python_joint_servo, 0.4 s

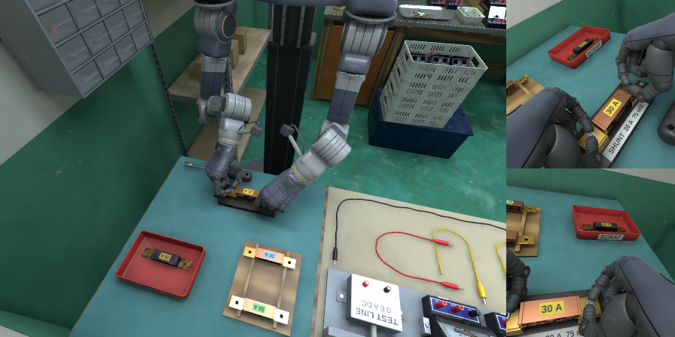R joints 22 16 -57 114 -14 -90 72, 462 -62 36, 18 32 -93, 86 -51 -1, 0, tips 18 35 106, 19 56 108, 7 44 63, -10 41 56, -22 42 51. L joints -5 20 -2 101 32 -91 -8, 462 36 38, -20 -32 -93, -85 52 0, 0, tips 17 -35 107, 19 -56 108, 7 -45 63, -10 -41 57, -22 -42 51. Torso joints 522. Base. Camera 847 106 633, -62 -17 -77, -25 97 0
right.servo_j([0.378, 0.274, -0.993, 1.990, -0.239, -1.573, 1.258])
right.gripper.move(0.000)
right.move_thumb(0.018, 0.035, 0.106)
right.move_index(0.019, 0.056, 0.108)
right.move_middle(0.007, 0.044, 0.063)
right.move_ring(-0.010, 0.041, 0.056)
right.move_little(-0.022, 0.042, 0.051)
left.servo_j([-0.085, 0.355, -0.034, 1.759, 0.556, -1.590, -0.134])
left.gripper.move(0.000)
left.move_thumb(0.017, -0.035, 0.107)
left.move_index(0.019, -0.056, 0.108)
left.move_middle(0.007, -0.045, 0.063)
left.move_ring(-0.010, -0.041, 0.057)
left.move_little(-0.022, -0.042, 0.051)
torso.move(0.522)
base.move(0.000, 0.000, 0.000)

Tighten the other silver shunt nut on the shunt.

right.servo_j([0.667, 0.339, -0.959, 1.924, 0.458, -1.379, 0.414])
right.gripper.move(0.005)
right.move_thumb(0.018, 0.032, 0.106)
right.move_index(0.019, 0.059, 0.108)
right.move_middle(0.007, 0.044, 0.064)
right.move_ring(-0.009, 0.041, 0.058)
right.move_little(-0.022, 0.040, 0.052)
left.servo_j([-0.287, 0.183, -0.105, 1.968, -0.051, -1.422, 0.685])
left.gripper.move(0.006)
left.move_thumb(0.018, -0.031, 0.107)
left.move_index(0.019, -0.060, 0.108)
left.move_middle(0.007, -0.044, 0.064)
left.move_little(-0.021, -0.041, 0.052)
